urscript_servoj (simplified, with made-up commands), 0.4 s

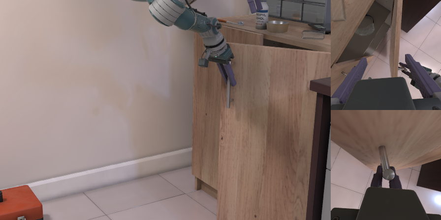R joints 55 33 -98 104 43 -43 19, 304 2 676, 22 47 -85, 91 -41 0, 12. L joints 90 26 -77 111 75 -100 82, 365 66 915, 34 0 -94, 0 -100 0, 80. Torso joints 455. Camera 735 -1737 1136, -34 89 -30, 93 36 0
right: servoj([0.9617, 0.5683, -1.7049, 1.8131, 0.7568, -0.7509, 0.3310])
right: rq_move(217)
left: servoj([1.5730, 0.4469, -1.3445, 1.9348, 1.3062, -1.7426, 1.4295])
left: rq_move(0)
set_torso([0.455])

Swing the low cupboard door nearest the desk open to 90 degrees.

right: servoj([1.1586, 0.8092, -1.8724, 1.7664, 1.2481, -0.6280, -0.2532])
right: rq_move(252)
left: servoj([1.5706, 0.4466, -1.3474, 1.9338, 1.3023, -1.7413, 1.4290])
set_torso([0.457])
